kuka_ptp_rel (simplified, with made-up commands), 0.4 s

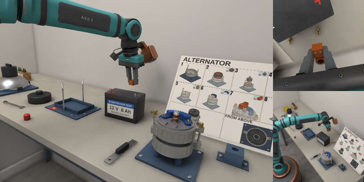R joints 5 6 89 3 73 -12, 764 -50 138, 20 3 -98, -12 99 0, 23. Base. Camera 214 -583 318, 71 65 -29, 69 -72 5

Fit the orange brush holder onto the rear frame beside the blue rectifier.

PTP_REL {A1 7.90, A2 -2.96, A3 1.70, A4 1.87, A5 1.64, A6 -9.36}
GRIP(0.0)
